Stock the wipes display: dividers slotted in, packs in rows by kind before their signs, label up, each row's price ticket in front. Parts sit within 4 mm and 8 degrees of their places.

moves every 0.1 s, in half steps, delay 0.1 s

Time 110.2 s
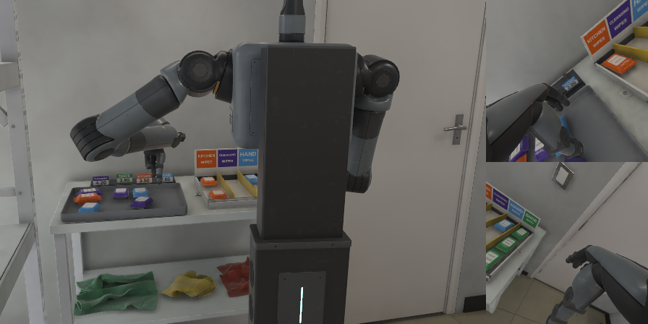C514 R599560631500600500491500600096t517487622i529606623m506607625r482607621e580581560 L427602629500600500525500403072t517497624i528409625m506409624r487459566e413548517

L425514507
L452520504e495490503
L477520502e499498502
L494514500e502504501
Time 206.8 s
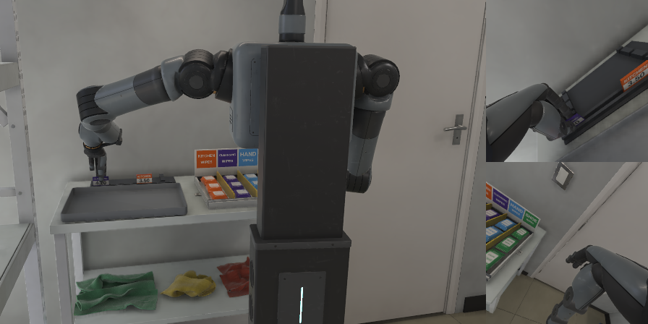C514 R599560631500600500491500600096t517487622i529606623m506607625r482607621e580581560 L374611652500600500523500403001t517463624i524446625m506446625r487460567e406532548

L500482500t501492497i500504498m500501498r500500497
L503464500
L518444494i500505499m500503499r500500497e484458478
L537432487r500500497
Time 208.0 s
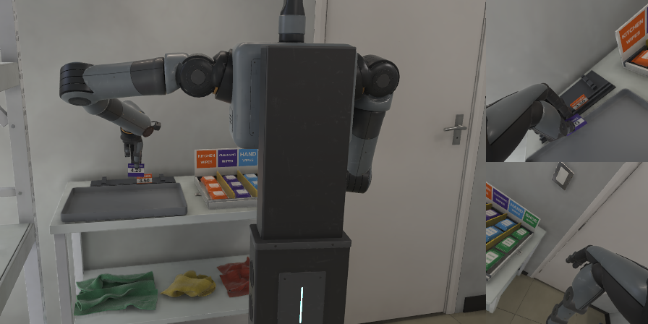C514 R599560631500600500491500600096t517487622i529606623m506607625r482607621e580581560 L412595640499600500521500402000t517463623i524447625m506446625r487459558e401517533

L603500470500502500500
L603500470
L601502468498504499500
L601502468e506534502
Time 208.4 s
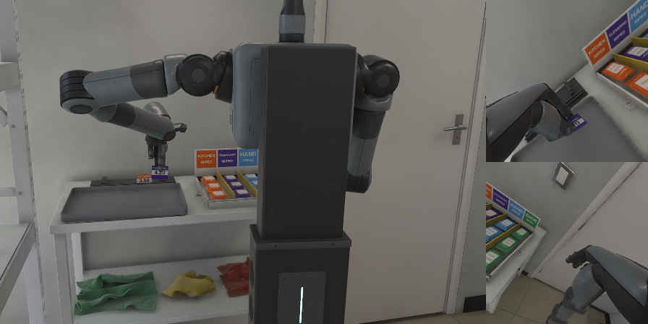C514 R599560631500600500491500600096t517487622i529606623m506607625r482607621e580581560 L434595634499600500520500402000t517463623i524447625m506446625r487459558e402522530

L603500470e509544508
L603500470500502500500e512552510
L603500470e517558517
L601500471500504500500
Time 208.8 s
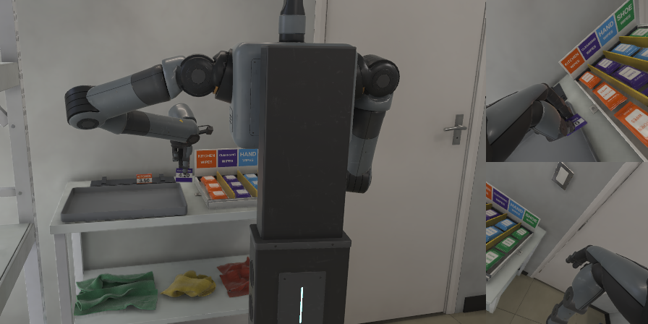C514 R599560631500600500491500600096t517487622i529606623m506607625r482607621e580581560 L456595627499600500518500402000t517463623i524447625m506446625r487459558e404532532

L601500471
L603500470
L603500470498502499500
L603502470498504499500e547564540
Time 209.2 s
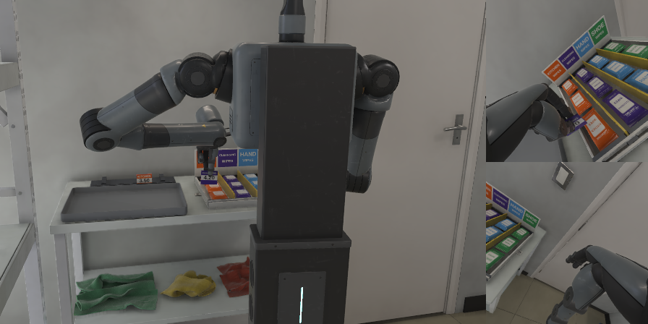C514 R599560631500600500491500600096t517487622i529606623m506607625r482607621e580581560 L481595619499600500516500401000t517463623i524447625m506446625r487459558e413550539

L601502468e553560543
L597504470e560560541
L585516475e558550531
L567528481e547538519
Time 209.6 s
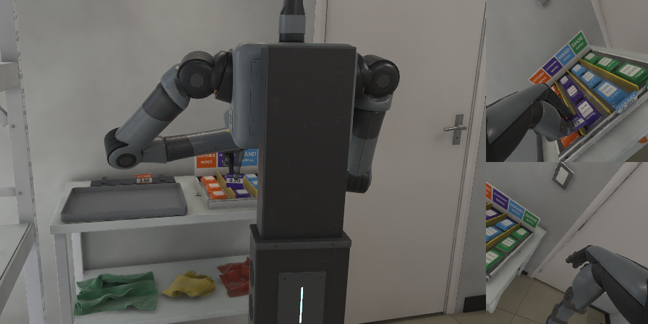C514 R599560631500600500491500600096t517487622i529606623m506607625r482607621e580581560 L502597613499600500515500401000t517463623i524447625m506446625r487459558e425563547

L540532487
L517530493
L503518497
hold
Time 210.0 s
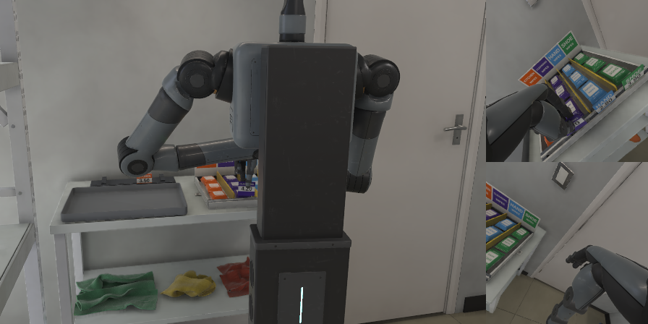C514 R599560631500600500491500600096t517487622i529606623m506607625r482607621e580581560 L507602611499600500515500401000t517463623i524447625m506446625r487459558e429566548

hold
hold
hold
L502500501502498501500
L503500503503496503500
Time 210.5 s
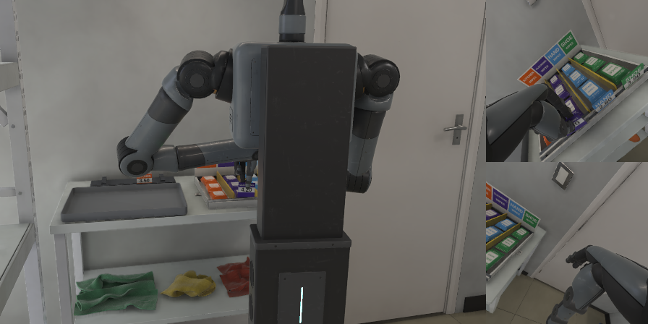C514 R599560631500600500491500600096t517487622i529606623m506607625r482607621e580581560 L507602611499600500515500401000t517463623i524447625m506446625r487459558e429566548

L505500504505492504500
L506502505503488505500
L507502504503490505500
L506502502502492504500
